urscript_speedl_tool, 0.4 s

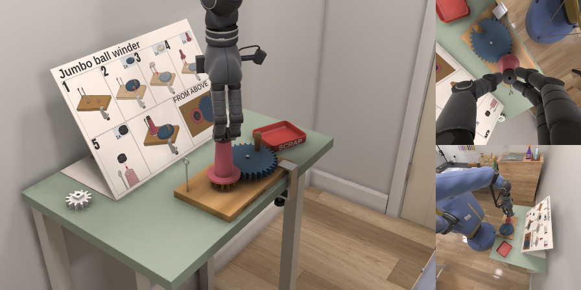R 3 491 894, 0 100 0, 19 0 -98, 19, tips 0 -21 177, 15 21 178, -15 20 178. Base. Camera 651, -1 51 86, 100 1 0

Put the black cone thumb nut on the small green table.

speedl(in_tool([-0.003, 0.002, -0.001, -0.01, -0.02, -1.88]), a=5)
rq_move(248)
set_thumb([0.000, 0.000, 0.000])
set_index([0.000, 0.000, 0.000])
set_middle([0.000, 0.000, 0.000])
set_base([0.000, 0.000, 0.000])
